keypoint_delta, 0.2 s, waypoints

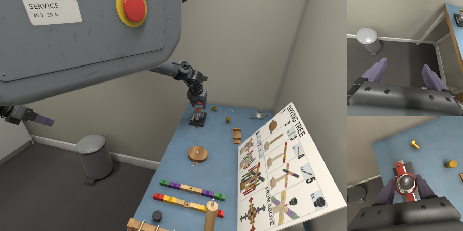R 131 491 889, 20 89 41, 89 0 -45, 57. L -564 407 633, 37 77 52, 87 -11 -47, 94. Camera 587, -1 53 85, 100 3 0

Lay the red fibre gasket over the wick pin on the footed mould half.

R501513499505500498494500503 L500500500
